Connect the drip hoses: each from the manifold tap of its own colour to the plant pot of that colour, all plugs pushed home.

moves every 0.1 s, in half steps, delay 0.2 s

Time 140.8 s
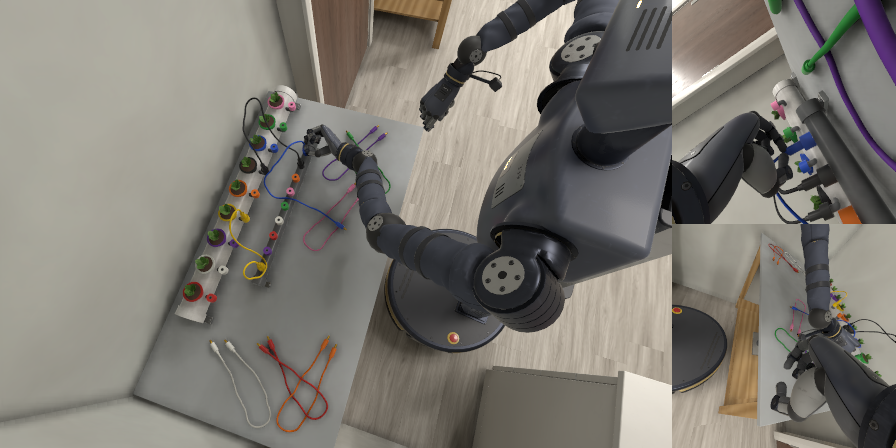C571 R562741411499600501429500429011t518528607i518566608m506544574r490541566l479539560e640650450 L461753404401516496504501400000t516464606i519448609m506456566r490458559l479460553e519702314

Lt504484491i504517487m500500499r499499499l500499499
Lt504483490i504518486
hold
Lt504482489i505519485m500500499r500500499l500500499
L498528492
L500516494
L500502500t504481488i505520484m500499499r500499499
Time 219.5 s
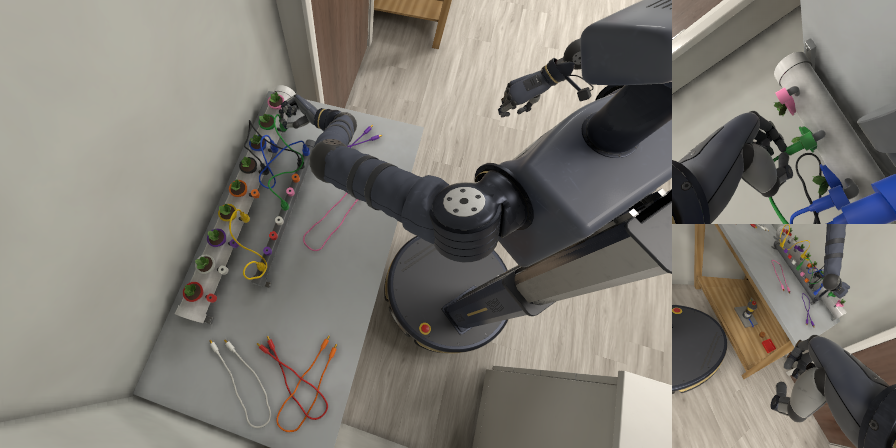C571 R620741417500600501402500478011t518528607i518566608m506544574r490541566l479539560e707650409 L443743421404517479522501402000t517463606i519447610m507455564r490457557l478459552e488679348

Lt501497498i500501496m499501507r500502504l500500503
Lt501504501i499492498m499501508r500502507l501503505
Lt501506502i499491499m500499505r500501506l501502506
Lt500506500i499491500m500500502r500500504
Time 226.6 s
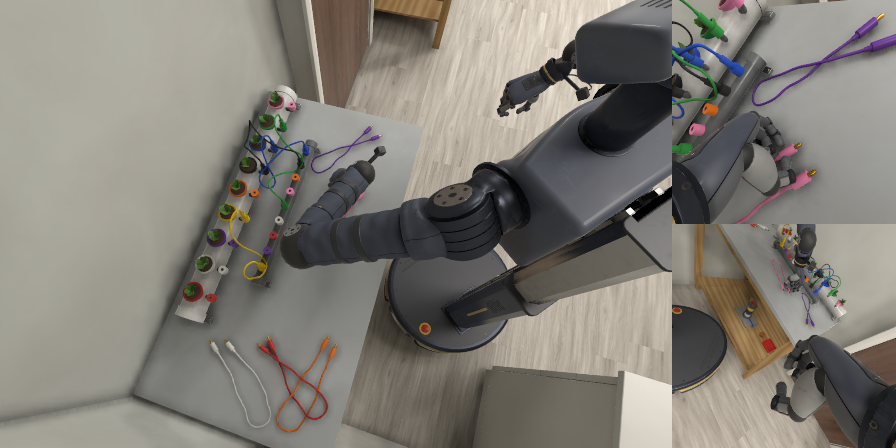C571 R619741418500600500402500478011t518528607i518566608m506544574r490541566l479539560e707650409 L497776374517598486575478438005t518468607i518438608m506457574r490460566l479461559e473687301

hold
Li500505500
Li500505500
hold
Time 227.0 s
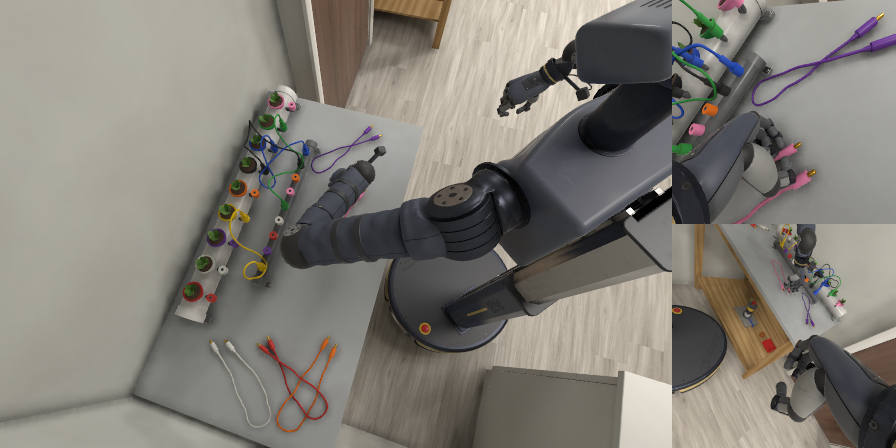C571 R619741418500600500402500478011t518528607i518566608m506544574r490541566l479539560e707650409 L498776374517598486575478438005t518470607i519443608m506457574r490460566l479461559e473687301

hold
Lt500495498i500503498m500500499r500500499l500500499
Lm500500498r500500498
Lt500495498i501504498r500500497l500500498
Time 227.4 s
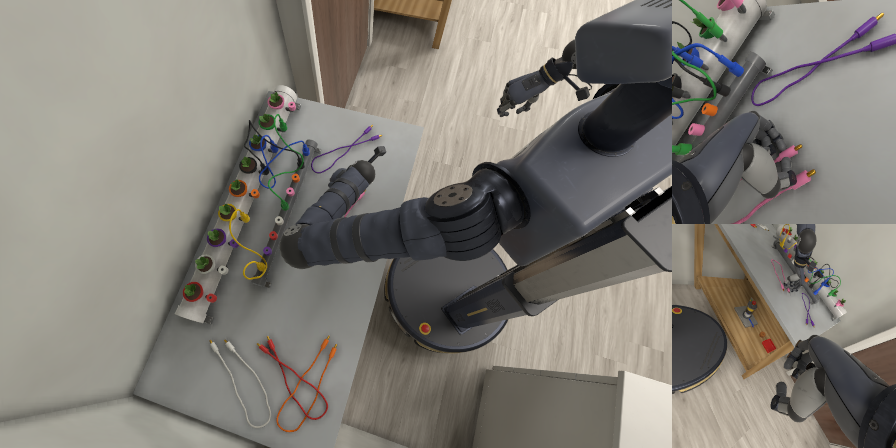C571 R619741418500600500402500478011t518528607i518566608m506544574r490541566l479539560e707650409 L498776374517597486575478438004t518470607i519446608m506457574r490460566l479461559e473687301

Lt500496498i501506497m500500498
Lt500496497m500500498r500500498l501500498
Lt500495497i501508496m500500498r500499498
hold
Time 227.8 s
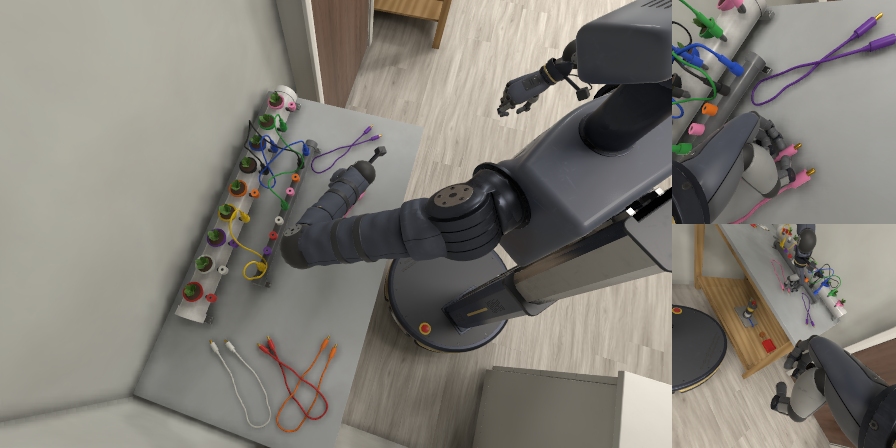C571 R620741418500600501402500478011t518528607i518566608m506544574r490541566l479539560e707650409 L498776373517597486575478438002t518468607i519444608m507457571r490460563l479461557e473687301

L498502498500500502500t500494496i502509495m500500498l500499499
L494502502508500510500
L490500506515500517500t500493496i502510494r500500499l500499499
L488498508519500523500
L488498508519500523500t500494497i501509495m500500499
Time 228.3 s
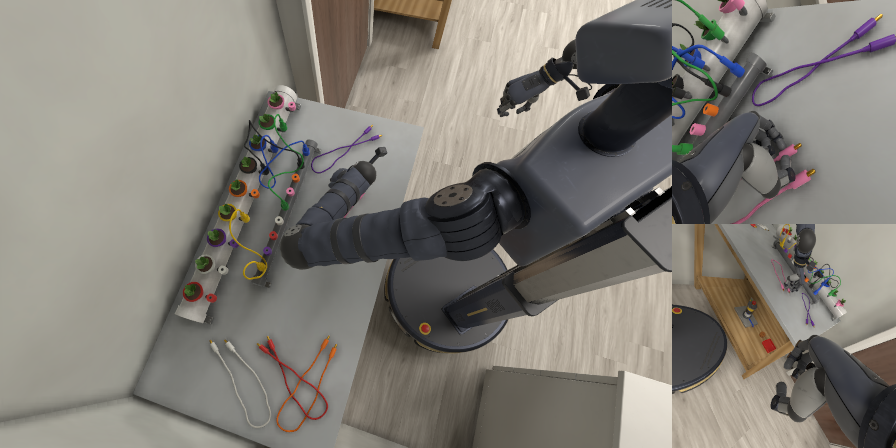C571 R620741418500600500402500478011t518528607i518566608m506544574r490541566l479539560e707650409 L497776374513599490576484437001t518467607i519444609m507457569r490459562l479460556e474688300

L492498506513500514500t500498499i501503499m500499500
Lt500501500i501499500m500500501r500500501
Lt500503500i500498500m500500501
Lt500504500i500496499
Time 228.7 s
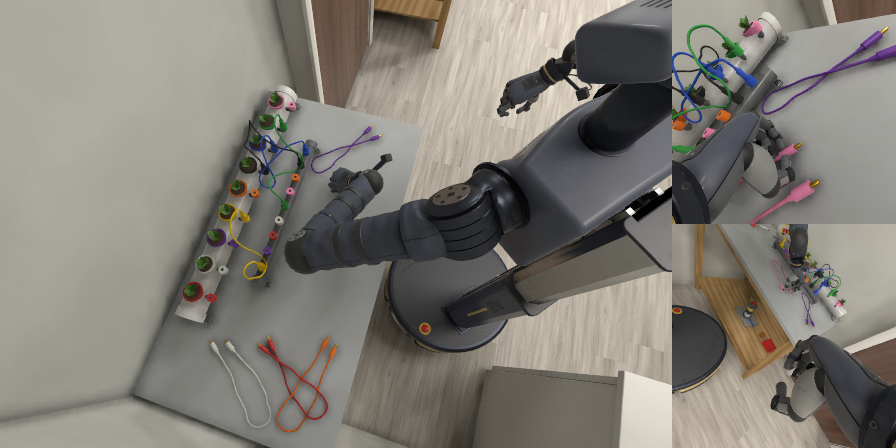C571 R619741418500600500402500478011t518528607i518566608m506544574r490541566l479539560e707650409 L495776376500600500577500436002t518467607i518444609m507456568r490459561l479459555e475690299

Lt500505500i500496500
Lt500501500i499494500m500500502r500500501l500500501
Lt500498499i499496499m500500503r500500502l500501503
Li499498499m500500504l500502503
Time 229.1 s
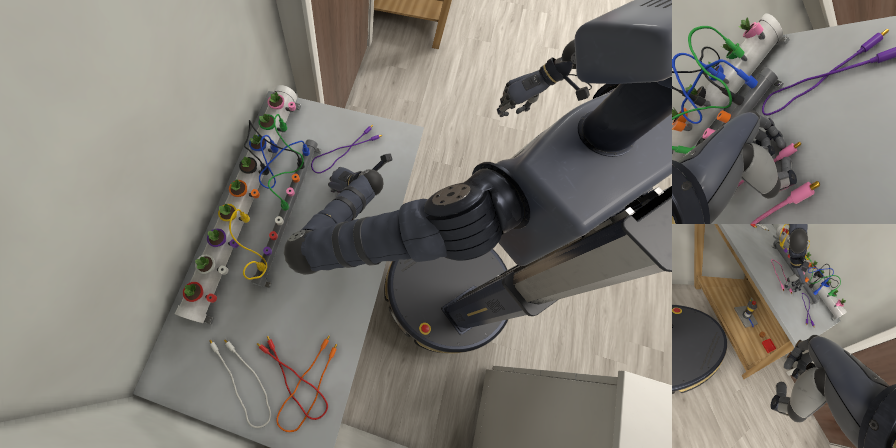C571 R619741418500600500402500478011t518528607i518566608m506544574r490541566l479539560e707650409 L495776376500600500577500436009t518472607i519440609m507457569r490459562l479459555e475690299

L500504500r500500502l500501503
L500508500t500496500i501504500m500500502r500501503e500500508
Lt500495500i501505500
L500502500i501505500
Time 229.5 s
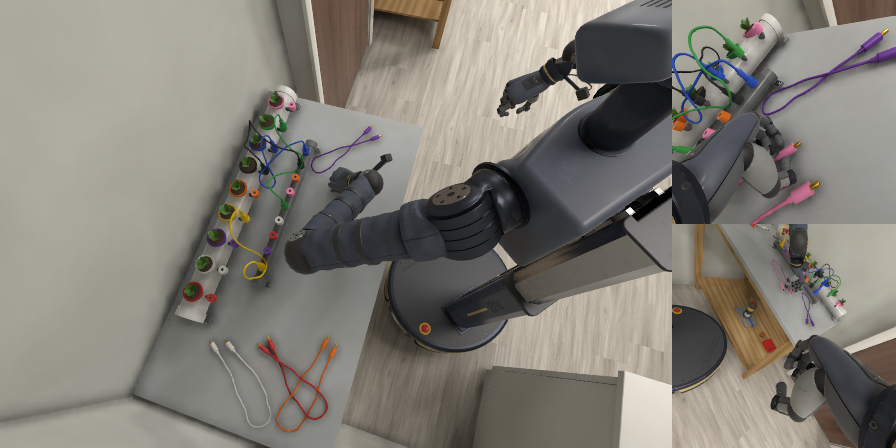C571 R619741418500600500402500478011t518528607i518566608m506544574r490541566l479539560e707650409 L495777376500600500577500436008t518469606i518437608m507457573r490459564l478461559e475690299

Lt500499500i500505500
Lt501496497i501506496m500500499r500500499l501500499
Lt501489493i502512492m500500497r500500497l501500497
Lt502482489i503516488
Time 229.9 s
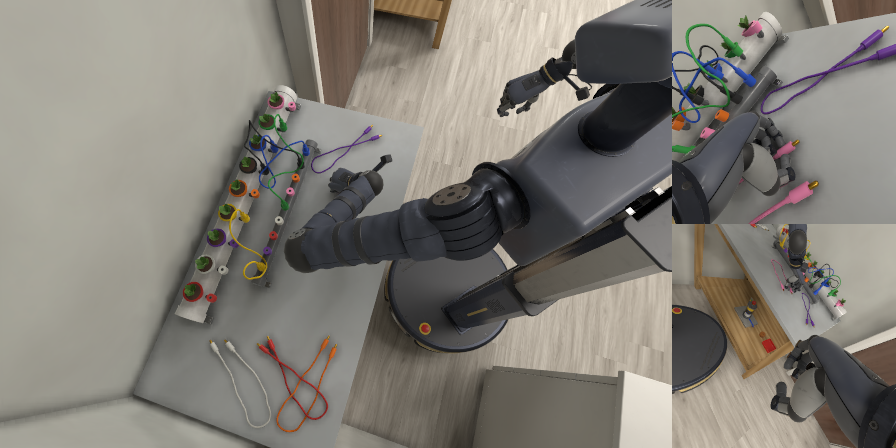C571 R619741418500600500402500478011t518528607i518566608m506544574r490541566l479539560e707650409 L495777376500600500577500436002t518467607i518441609m507457574r490460566l478461559e475690300

Lt502484491i503515491m500500497r500500497
Lt502483491i503516490m500500497r500500497l500500498
Li503517490m500500497l501500498
Lm500500497r500500497l501499498
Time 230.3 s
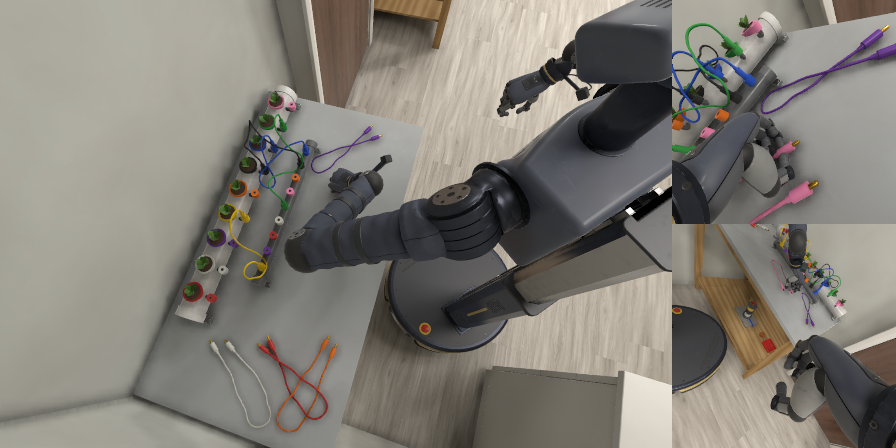C571 R619741418500600500402500478011t518528607i518566608m506544574r490541566l479539560e707650409 L495777376500600500577500436000t518464604i519443607m507457570r490460563l479461556e475690300

L500498500m500500497r500500497l500499498
L500488500
L498476500500500502500m500500497r499499497l500500498
L498464500496506504500
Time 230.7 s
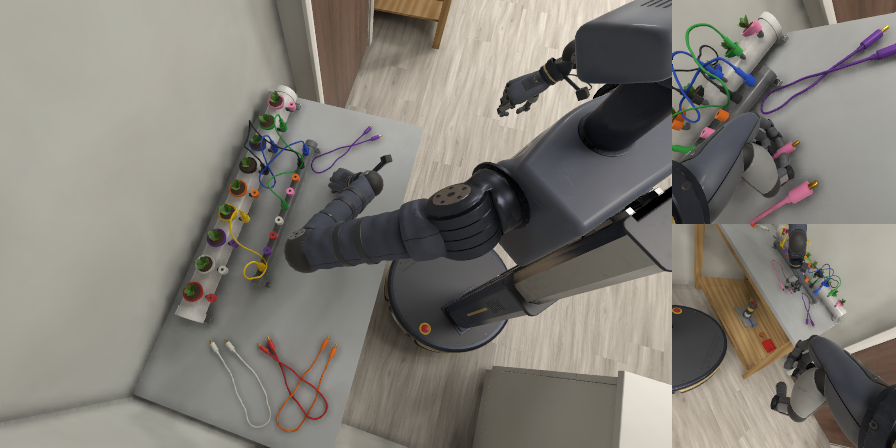C571 R619741418500600500402500478011t518528607i518566608m506544574r490541566l479539560e707650409 L495777376501600500577500436000t518464605i518443607m507457566r491460559l479460554e475690299

L496454498492512508500m500499498l500499498
L494446498486520513500
L490444496483526517500m500499499r500498499
L488446494481526521500e482466509
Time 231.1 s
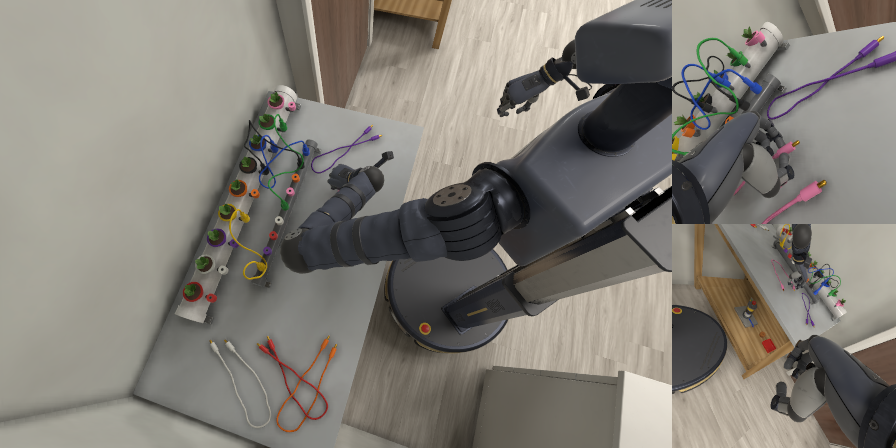C571 R619741418500600500402500478011t518528607i518566608m506544574r490541566l479539560e707650409 L494768376496600496573501431000t518464605i518443607m507456564r490459557l478459552e472685299

L488448492481524523500e486470513
L486450493483522523500e488472510
L484452493483522525500
L482454493483520527500
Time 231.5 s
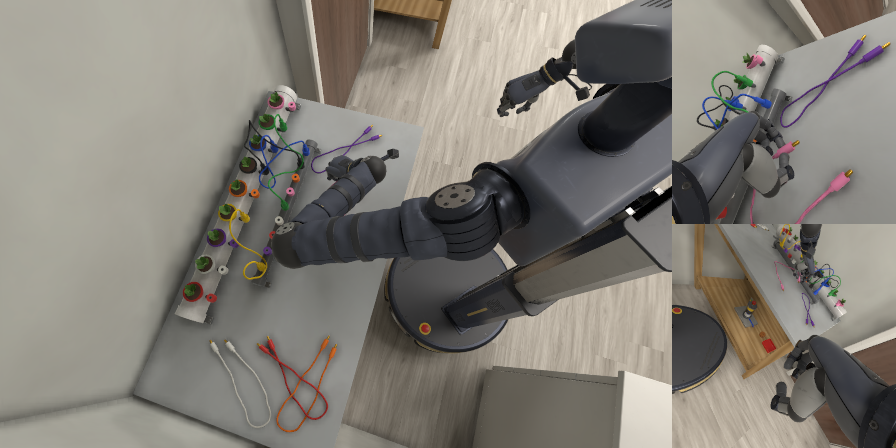C571 R619741418500600500402500478011t518528607i518566608m506544574r490541566l479539560e707650409 L491757374479597485559500419000t518464605i518443607m507455563r490458556l478459551e469679301

L482456491483518529500
L480458491483516531500
L478462493483516531500
L476464495485514533500
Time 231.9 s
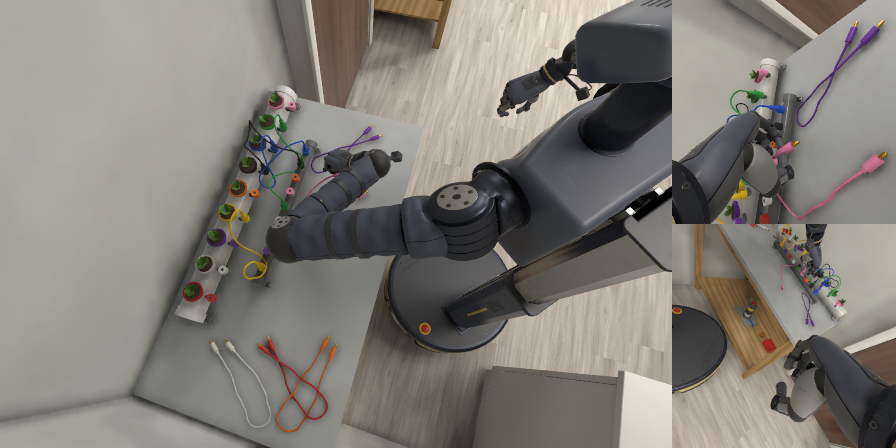C571 R619741418500600500402500478011t518528607i518566608m506544574r490541566l479539560e707650409 L486747372458588478546500411000t518464605i518443607m507455563r490458556l478459551e468675303

L474468495487514533500
L470474495487512533500e497488514
L466480497487512535500
L464488499487510535500
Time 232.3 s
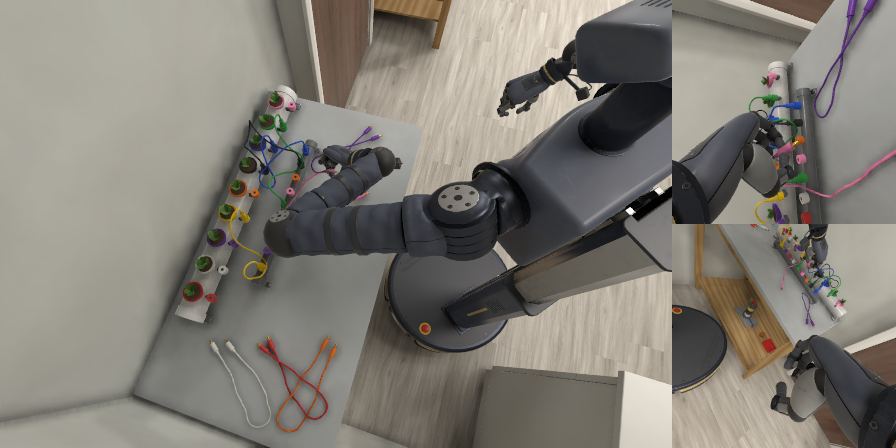C571 R619741418500600500402500478011t518528607i518566608m506544574r490541566l479539560e707650409 L480739371436573475536500407000t518464605i518443607m507455563r490458556l478459551e467673305

L464496501487510535500
L466504501489510536500
L466510501489508536500
L470516499491508536500
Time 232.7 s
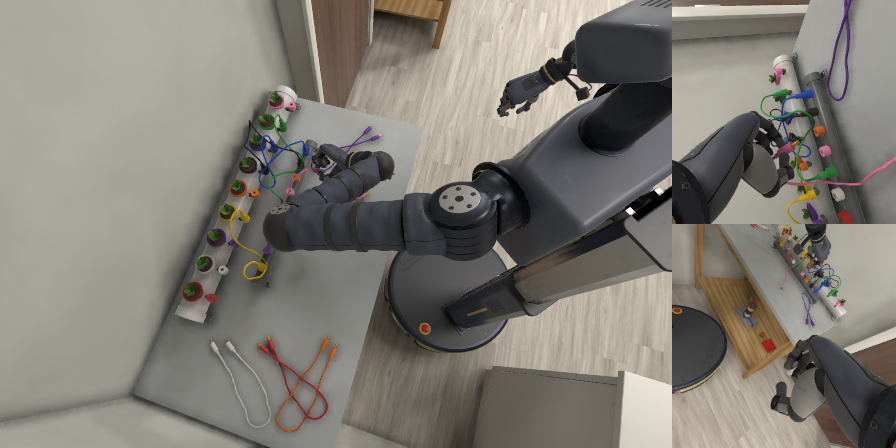C571 R619741418500600500402500478011t518528607i518566608m506544574r490541566l479539560e707650409 L471736370418552475529500404000t518464605i518443607m507455563r490458556l478459551e468674308

L474522499491508534500e511518526
L474538497491506532500e513522526
L468548495493504526500e515528519
L456548490497504516500e508518502
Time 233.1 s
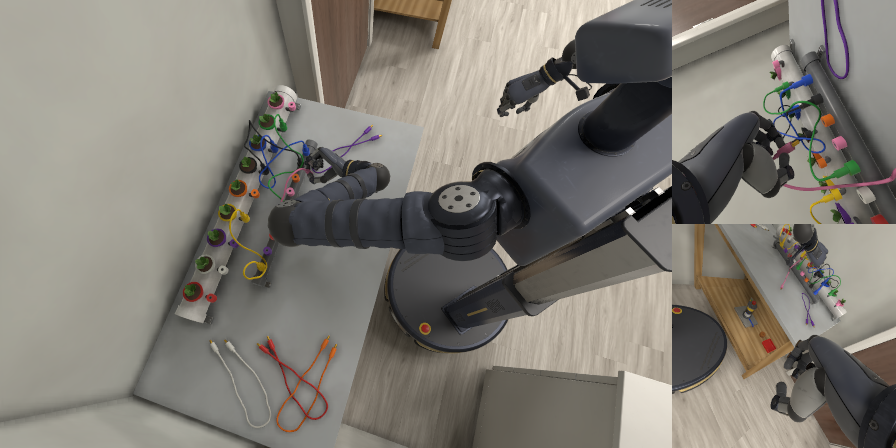C571 R619741418500600501402500478011t518528607i518566608m506544574r490541566l479539560e707650409 L465739370406527477523500403000t518464605i518443607m507455563r490458556l478459551e470678313

L443538486
L441522486
L450512488
L464504491
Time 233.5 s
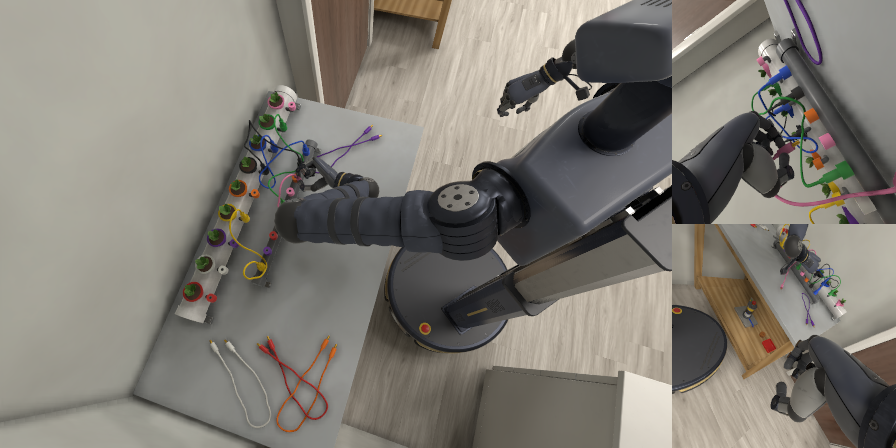C571 R619741418500600500402500478011t518528607i518566608m506544574r490541566l479539560e707650409 L454747368404516479522500402000t518464605i518443607m507455563r490458556l478459551e471680311

L476502495
L488502498
L496504498
L500506500t502484492i504517488r500499499l500499500
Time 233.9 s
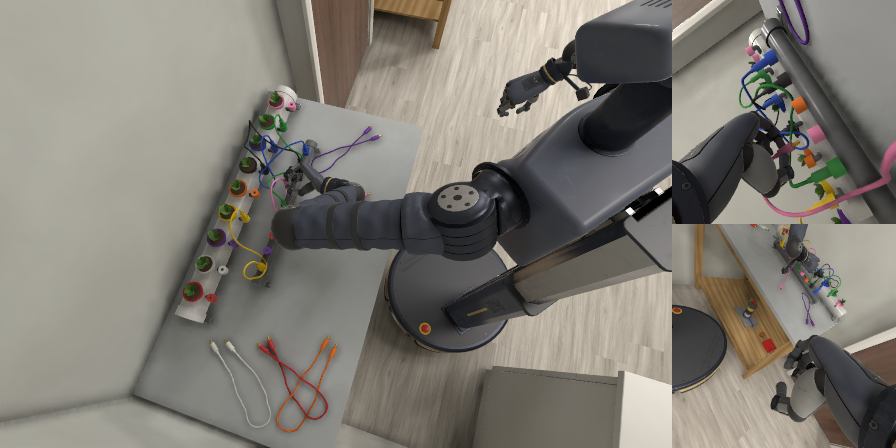C571 R619741418500600500402500478011t518528607i518566608m506544574r490541566l479539560e707650409 L447749367404517479521500402000t518464605i518443607m507455563r490458556l478459551e470679309

hold
hold
hold
L500510498
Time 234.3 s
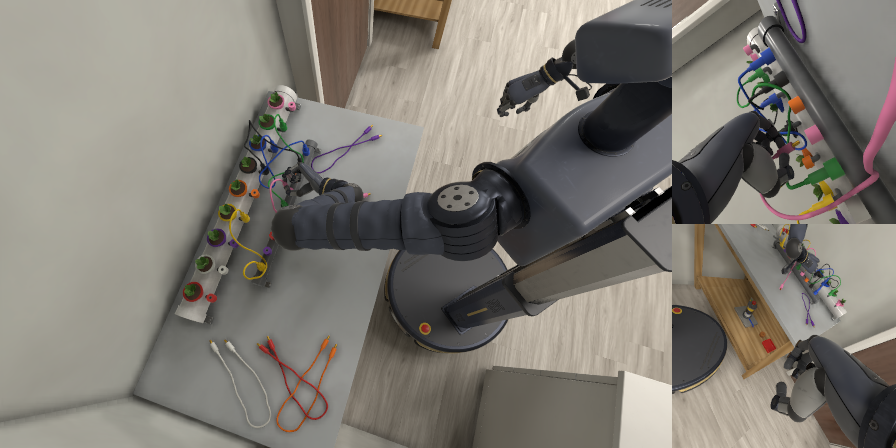C571 R619741418500600500402500478011t518528607i518566608m506544574r490541566l479539560e707650409 L447749367404517479521500402000t518464605i518443607m507455563r490457556l478458551e470679309

L500520498
L500520498
L500512500
L502506500
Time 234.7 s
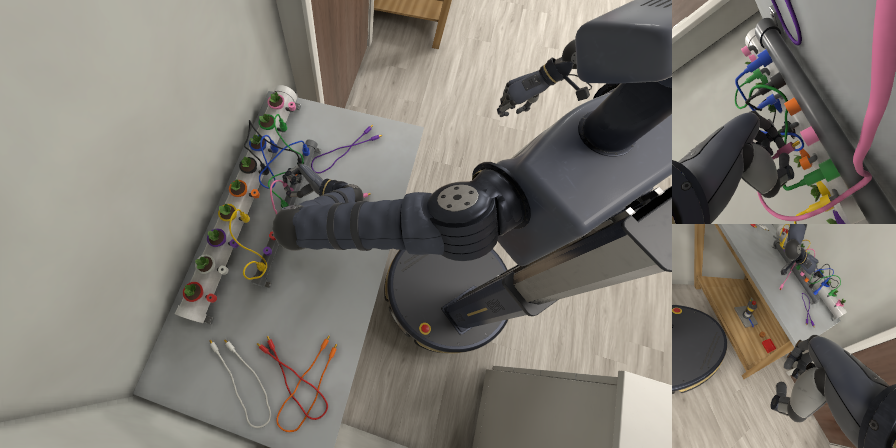C571 R619741418500600500402500478011t518528607i518566608m506544574r490541566l479539560e707650409 L447752367404517479521500402000t518464605i518443607m507455563r490457556l478458551e471681310

L504504502
L504504498
L504504496
L504506496
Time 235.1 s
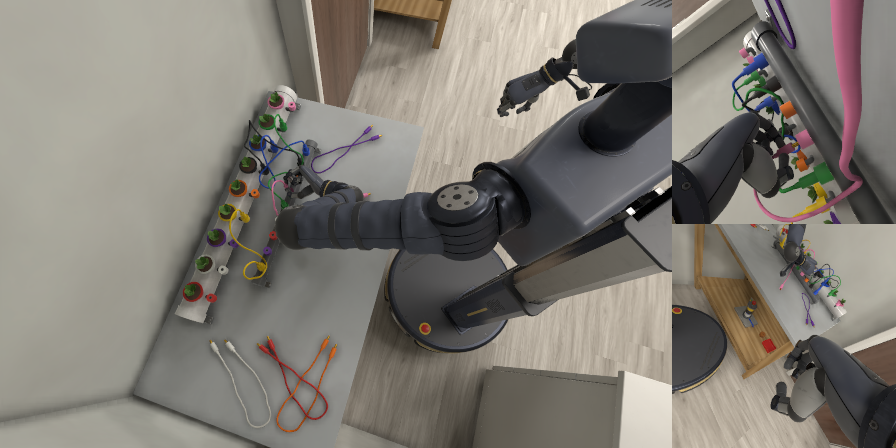C571 R620741418500600500402500478011t518528607i518566608m506544574r490541566l479539560e707650409 L447753367404517479521500402000t517464605i518443607m507455563r490457556l478458551e472682310

L506506500
L504504498e500498508
L504504496
L500506498
